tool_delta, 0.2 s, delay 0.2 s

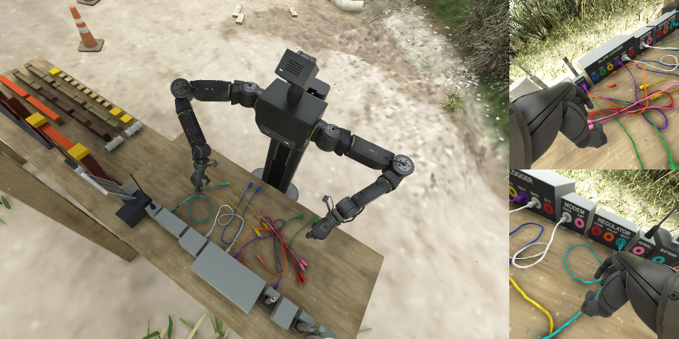R -152 1109 562, 34 93 -9, -60 14 -79, 15, tips 14 20 90, 14 59 92, 5 37 62, -8 33 55, -18 33 49. L 332 1011 325, -20 97 16, 63 0 78, 16, tips 14 -20 90, 14 -59 91, 5 -36 62, -9 -34 56, -18 -33 50. Base. Camera 1182, 8 85 52, 100 -9 0

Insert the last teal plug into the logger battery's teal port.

R506469512508496459501t500499501m500500500r500500500l501500499 L500500500500500500501t500500500i500500500m500500500r500500499l501500499 B500500500
